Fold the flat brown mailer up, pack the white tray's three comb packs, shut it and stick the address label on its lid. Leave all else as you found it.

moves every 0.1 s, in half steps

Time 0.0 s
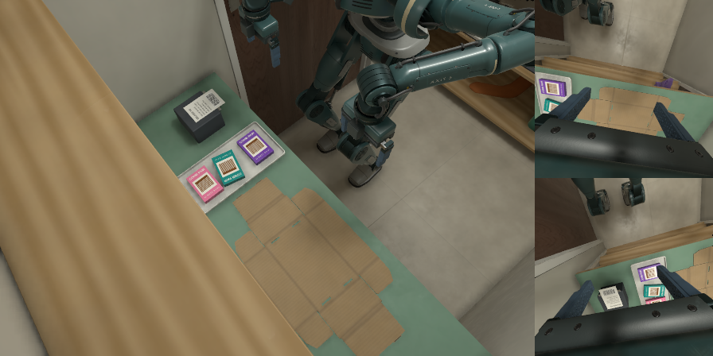C564 R481705439500600500558500419110e470631511 L540705361500600500559500419110e613646378

hold
R500494500 L500494500
R500480500e500482500 L500480500e500482500
R500464500e500464500 L500464500e500464500
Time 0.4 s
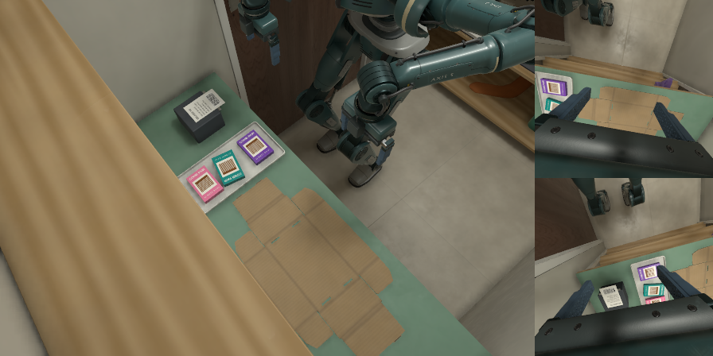C564 R481702439500600500558500419110e470630512 L540702361500600500559500419110e613645379

R500454500e500454500 L500452500e500454500
R500450500e501454502 L500450500e500454500
R500452500e501456502 L500452500e500456500
R500462500e500460500 L500464500e500458500
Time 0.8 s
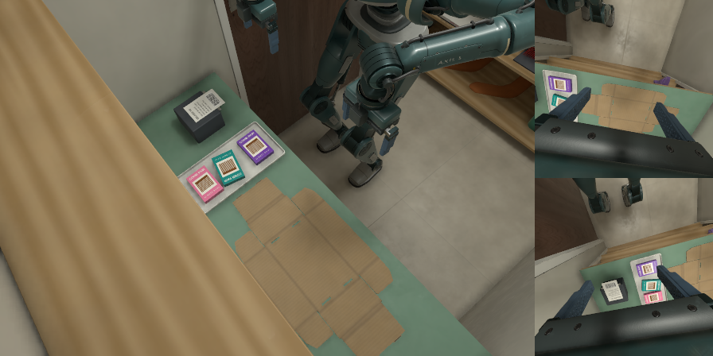C564 R481691439500600500558500419110e470620512 L540691361500600500559500419110e613635379

R500482500e497470497 L500482500e500470497
Re497488497
hold
L500500500
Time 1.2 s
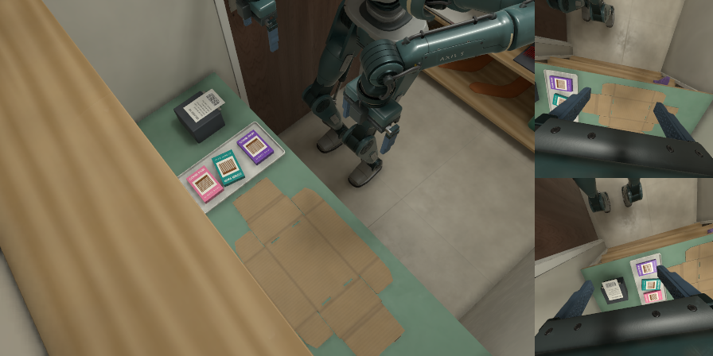C564 R481690439500600501558500419110e469616511 L540690361500600500559500419110e613631378

R500496500
hold
B500501500
B501504501
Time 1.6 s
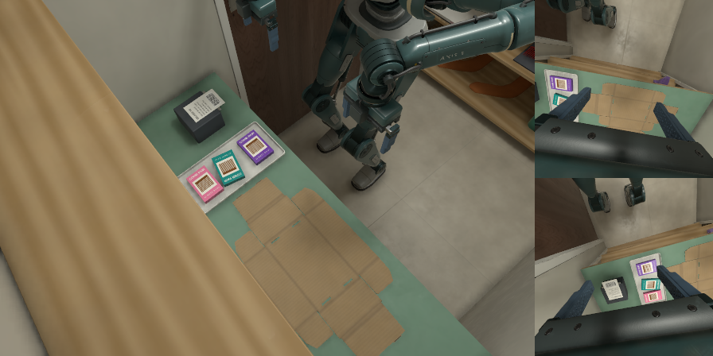C564 R481690439500600500558500419110e470616511 L540690361500600500559500419110e613631378

B503508501
B504513502
B505517503
B506521503
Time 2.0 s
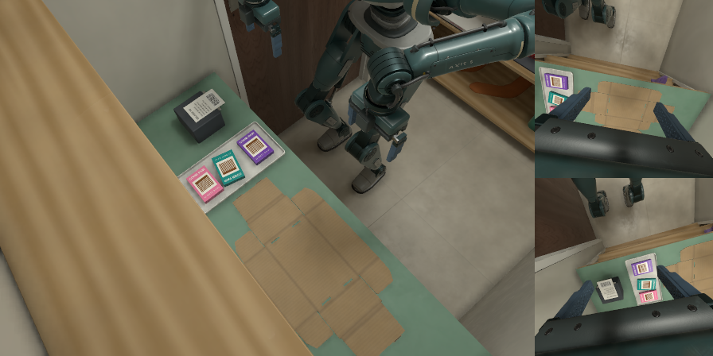C564 R483690433500600500559500419110e471616506 L543690354500600500559500419110e615631374

B508524504
B509527504
B509530505
B510533505
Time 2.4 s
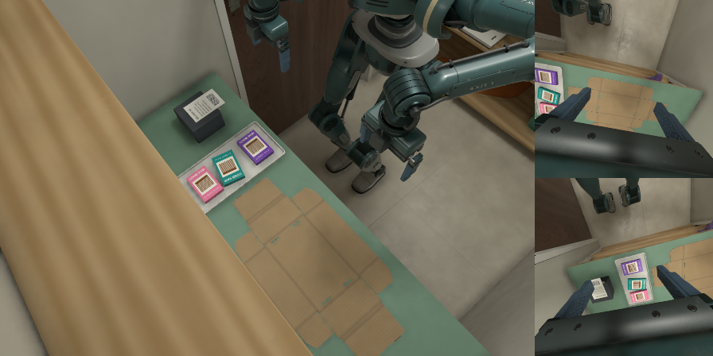C564 R488690419500600500560500420110e475616493 L549690342500600500560500420110e621631363

B511535506
B511536506
B511537506
B512538506
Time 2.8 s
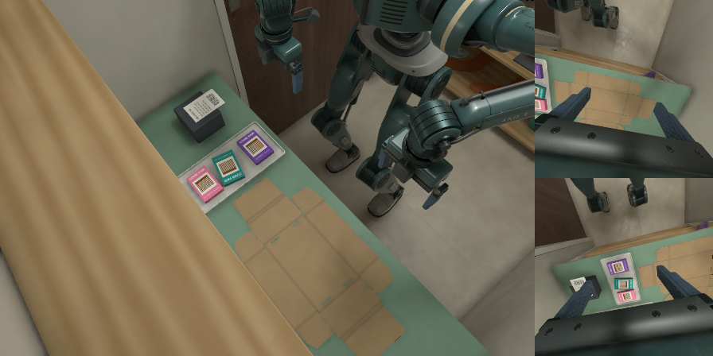C564 R495690402500600500561500421110e480616476 L557690326500600500562500421110e628631348

B512539506
B511538506
B511537506
B511536506
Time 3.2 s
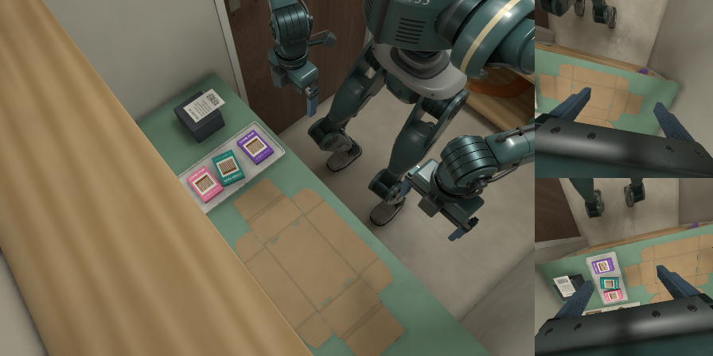C564 R502690385500600500563500422110e486616458 L566690310500600500563500422110e637631333

B511535505
B510533505
B509530505
B508527504
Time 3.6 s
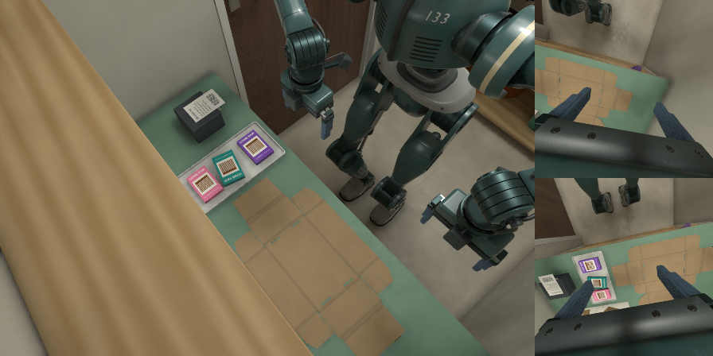C564 R509690370500600501564500423110e492616443 L574690296500600500564500423110e644631320

B508524504
B507521503
B505516503
B504512502
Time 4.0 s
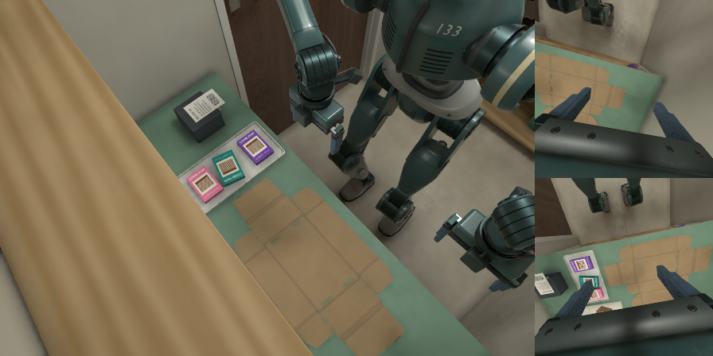C564 R512690361500600501564501424110e495616433 L578690287500600500565500424110e649631312

B503508501
B501505501
hold
hold
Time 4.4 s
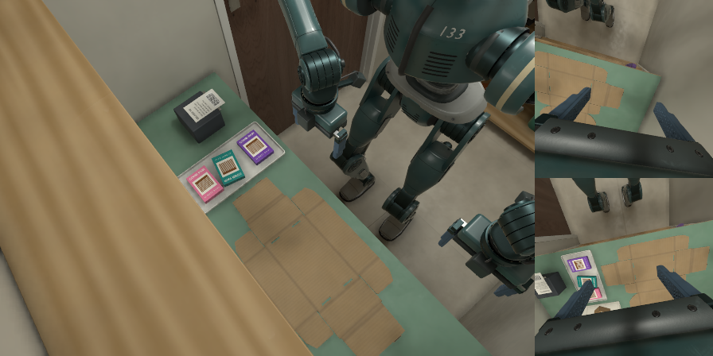C564 R513690359500600501565500424110e496616430 L579690286500600500565500424110e650631310

hold
hold
hold
hold
hold
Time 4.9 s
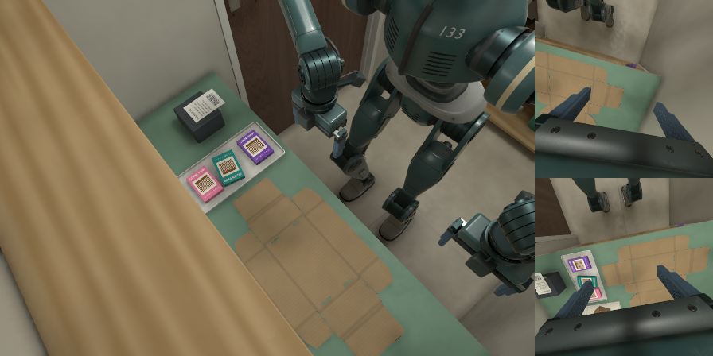C564 R513690359500600500565500424110e496616430 L579690286500600500565500424110e650631310

E497501
E483508
E464517
E453522
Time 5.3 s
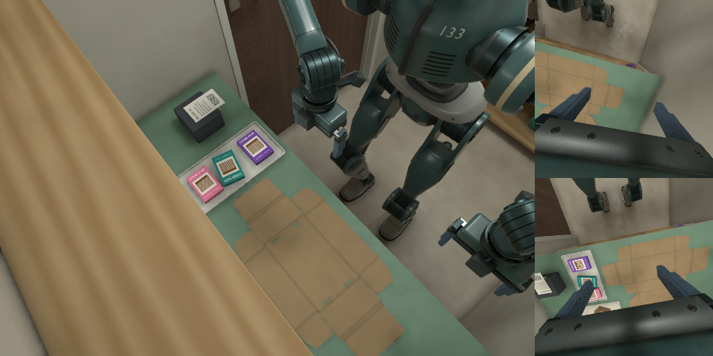C564 R513690359500600500565500424110e496616430 L579690286500600500565500424110e650631310

E461518
hold
hold
hold
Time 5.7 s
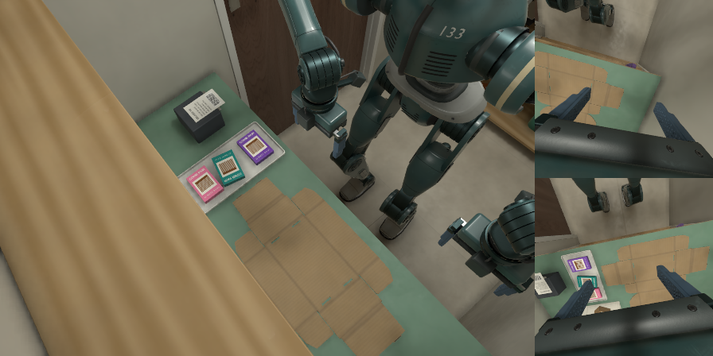C564 R513690359500600500565500424110e496616430 L579690286500600500565500424110e650631310

hold
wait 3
B500496500
B500489499
B500480498
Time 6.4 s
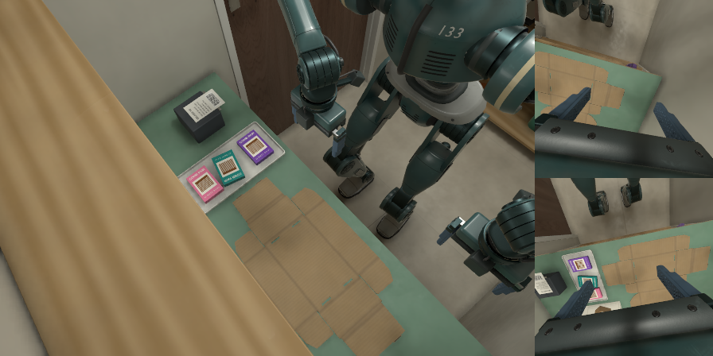C564 R513690360500600501565501424110e495616432 L579690287500600500565500424110e649631311

B500474497
B501471496
B501474496
B500479498
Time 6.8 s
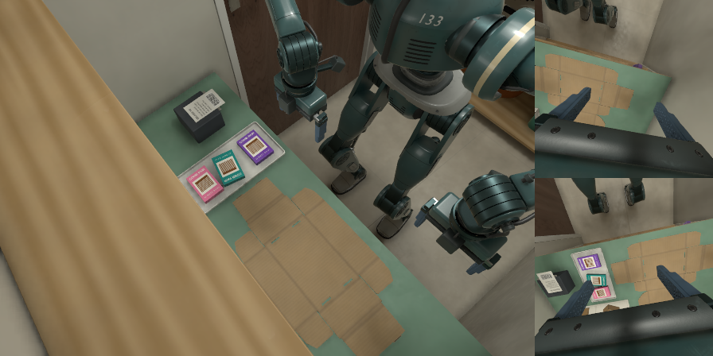C564 R505690370500600500564500423110e487616441 L570690296500600500564500424110e640631319

B500487499
hold
hold
hold
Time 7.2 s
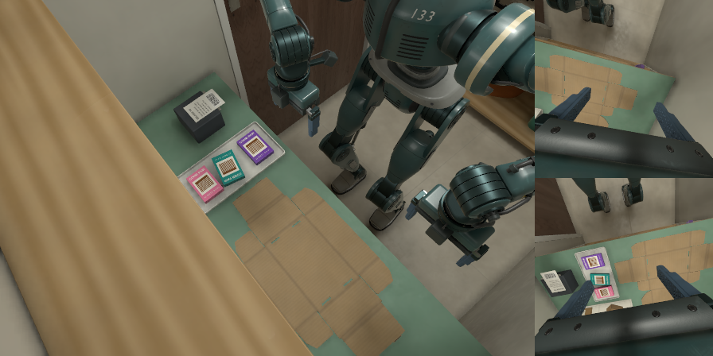C564 R501690373500600500564500423110e485616444 L566690299500600500564500423110e637631322

hold
hold
hold
hold
hold
